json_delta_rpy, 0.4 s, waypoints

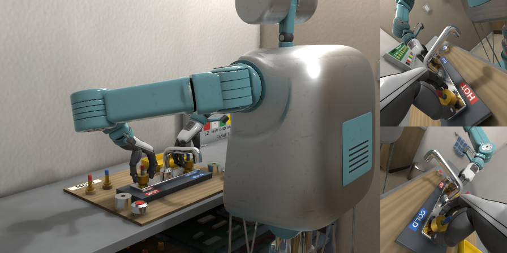R 440 -62 72, 0 -1 -100, 13 99 -1, 40, tips 15 19 124, 24 74 125, 6 75 126. L 445 141 72, 0 0 -100, -2 100 0, 41, tips 15 -19 125, 24 -74 126, 6 -75 126. Base. Camera -545 1053 546, 64 -73 -23, -75 -66 0

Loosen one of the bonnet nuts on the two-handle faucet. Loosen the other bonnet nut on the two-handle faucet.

{"right": {"position": {"x": -2.0, "y": 1.1, "z": 0.0}, "rotation": {"roll": 0.3, "pitch": 0.2, "yaw": -25.0}, "thumb": {"thumb_x": -0.1, "thumb_y": 0.6, "thumb_z": 0.1}, "index": {"index_x": 0.0, "index_y": -0.2, "index_z": 0.0}, "middle": {"middle_x": 0.0, "middle_y": 0.1, "middle_z": 0.0}}, "left": {"position": {"x": -0.6, "y": -0.6, "z": 0.0}, "rotation": {"roll": -0.1, "pitch": 0.0, "yaw": -25.4}, "thumb": {"thumb_x": 0.2, "thumb_y": -0.1, "thumb_z": 0.0}, "index": {"index_x": 0.0, "index_y": 0.1, "index_z": 0.0}, "middle": {"middle_x": 0.0, "middle_y": -0.5, "middle_z": -0.1}}, "base": {"forward": 0.0, "left": -0.2, "turn_left": 0.0}}
